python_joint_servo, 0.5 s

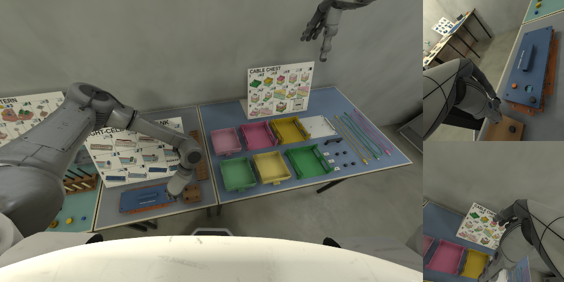R joints 69 72 -35 99 -107 89 -141, 630 -293 554, 0 0 -100, 100 0 0, 104, tips 9 -10 133, 25 112 135, 6 113 135, -11 113 131. L joints 69 31 -112 93 -81 75 39, 338 153 74, -3 1 -100, 84 -55 -4, 0, tips 18 -40 122, 19 -61 123, 7 -47 72, -11 -45 64. Torso joints 876. Base. Camera 128 0 784, 57 1 -82, 1 -100 0
right.servo_j([1.205, 1.258, -0.610, 1.737, -1.869, 1.556, -2.468])
right.gripper.move(0.104)
right.move_thumb(0.009, -0.010, 0.133)
right.move_index(0.025, 0.112, 0.135)
right.move_middle(0.006, 0.113, 0.135)
right.move_ring(-0.011, 0.113, 0.131)
left.servo_j([1.209, 0.548, -1.959, 1.631, -1.416, 1.318, 0.683])
left.gripper.move(0.000)
left.move_thumb(0.018, -0.040, 0.122)
left.move_index(0.019, -0.061, 0.123)
left.move_middle(0.007, -0.047, 0.072)
left.move_ring(-0.011, -0.045, 0.064)
torso.move(0.876)
base.move(0.000, 0.000, 0.000)

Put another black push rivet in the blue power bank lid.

right.servo_j([1.204, 1.258, -0.610, 1.736, -1.869, 1.555, -2.469])
right.move_middle(0.007, 0.113, 0.135)
left.servo_j([1.176, 0.576, -1.990, 1.635, -1.442, 1.306, 0.669])
left.move_thumb(0.018, -0.044, 0.121)
left.move_index(0.019, -0.058, 0.122)
left.move_ring(-0.011, -0.044, 0.064)
